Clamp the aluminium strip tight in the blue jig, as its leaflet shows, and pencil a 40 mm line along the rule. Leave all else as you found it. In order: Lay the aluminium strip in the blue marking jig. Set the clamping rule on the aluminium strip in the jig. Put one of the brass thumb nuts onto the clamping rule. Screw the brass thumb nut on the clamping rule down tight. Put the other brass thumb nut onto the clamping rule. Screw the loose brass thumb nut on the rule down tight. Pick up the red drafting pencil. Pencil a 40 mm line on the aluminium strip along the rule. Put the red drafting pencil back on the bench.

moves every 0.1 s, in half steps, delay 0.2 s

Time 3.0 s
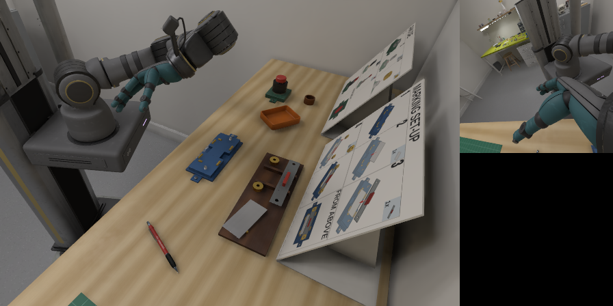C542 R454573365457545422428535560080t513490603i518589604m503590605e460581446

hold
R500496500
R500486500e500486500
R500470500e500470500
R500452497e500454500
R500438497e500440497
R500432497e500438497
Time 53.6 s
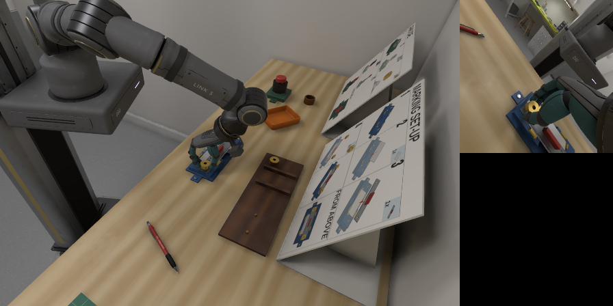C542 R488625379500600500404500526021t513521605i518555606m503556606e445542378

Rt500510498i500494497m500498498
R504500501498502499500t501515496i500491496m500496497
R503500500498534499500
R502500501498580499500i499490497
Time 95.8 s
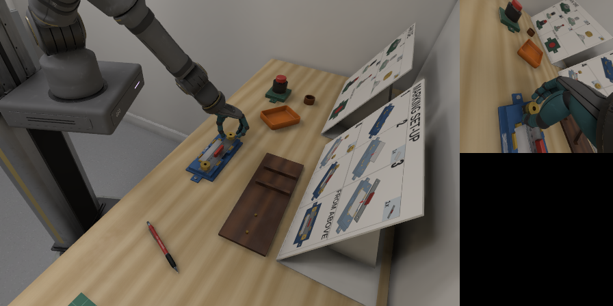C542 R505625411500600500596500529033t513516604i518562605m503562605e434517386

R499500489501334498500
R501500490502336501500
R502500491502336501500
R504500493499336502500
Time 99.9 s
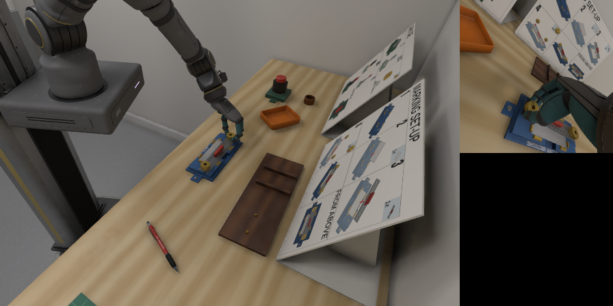C542 R506625410501600501565500424018t513522605i518553605m504554605e445519397

R498500499499664502500e556586526
R498500499499664502500
R497500500500664503500
R498500499500664503500
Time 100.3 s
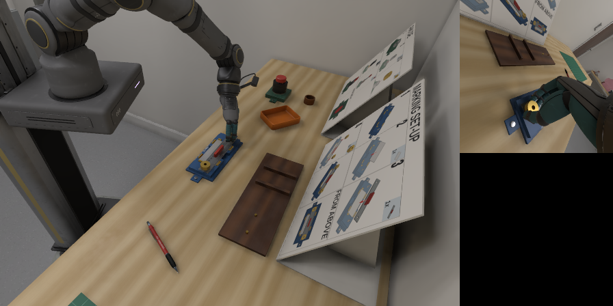C542 R506625410501600501487501401018t513522605i518553605m504554605e455529402

R498500499500664503500
R498500499500664503500
R497500500500664500500
R497500500500656500500t502510497i500495498m500497499
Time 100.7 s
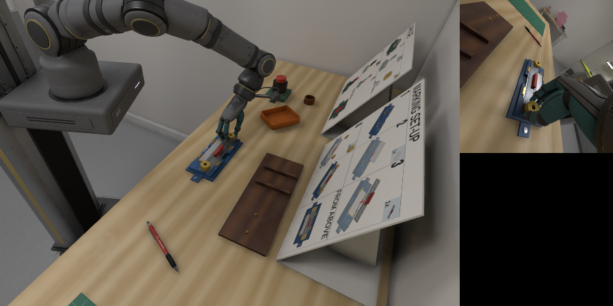C542 R505625409500600500417500444018t513522605i518553605m504554605e460542403

R498500499500620500500t501503500i500498500m500499500
R500500500502578501500t500499500i500501500m500501500
R501500498502540501500t500499500e494510479
Rt500498500i500502500m500502500
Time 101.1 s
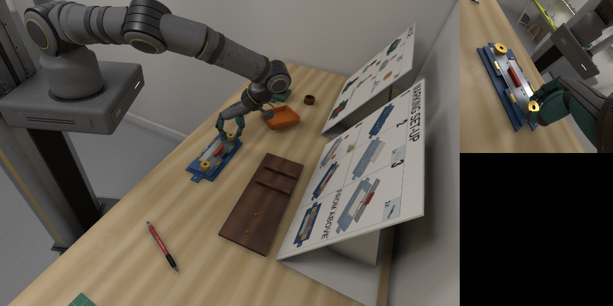C542 R505626410501600500402501520019t513522604i518553605m503555605e460548398

Rt500498500i500502500m500502500
R500500500t500495500i500507500m500506500
Ri499507500
Rt500497500
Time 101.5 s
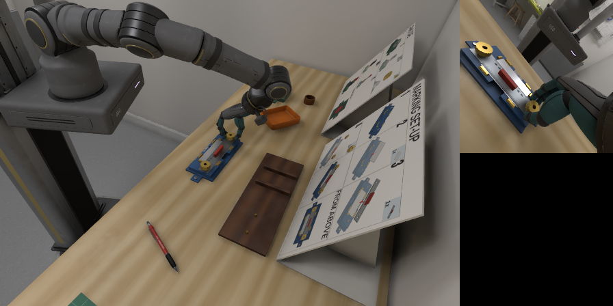C542 R505626409500600500407500537024t512520605i518556605m503557605e459550396

Ri500502500
R500498500500486500500
R500498500500444500500t501500500
R502498501498398499500
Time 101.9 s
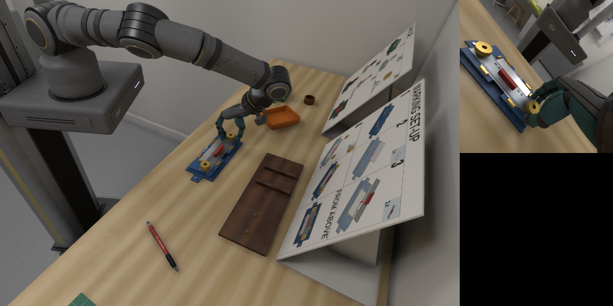C542 R505626410500600500407500537033t512516605i517562605m503562605e459549395

R502500501498362499500
R502498501500344500500
R502498501499338502500
R502498501499334502500
